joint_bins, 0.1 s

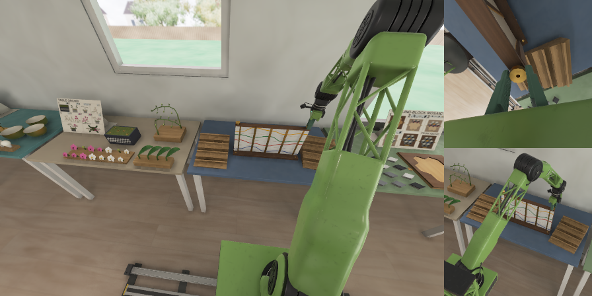R joints 18 40 94 0 46 88, 861 -264 1012, 0 0 -100, 96 -29 0, 28. Torso joints 663. Base. Camera 21 204 1588, 71 8 -70, 11 -99 0

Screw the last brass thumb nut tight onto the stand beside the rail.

128 128 128 128 128 161 48 128 128 128 128
